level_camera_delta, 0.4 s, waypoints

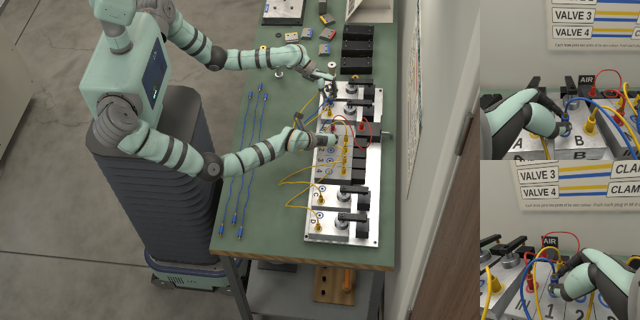R 112 1536 1190, 24 70 67, 94 0 -34, 2, tips 13 29 104, 13 50 106, 6 38 55. L 122 1536 1356, 10 71 -70, -99 0 -14, 1, tips 14 -31 104, 13 -52 105, 6 -37 54. Base. Camera 1615, -11 80 59, 99 13 0

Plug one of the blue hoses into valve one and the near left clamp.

R501505500500500500498t502523491i504476489m500500499 L500506500500500500499t502476489i504523490m500499499 B500500500
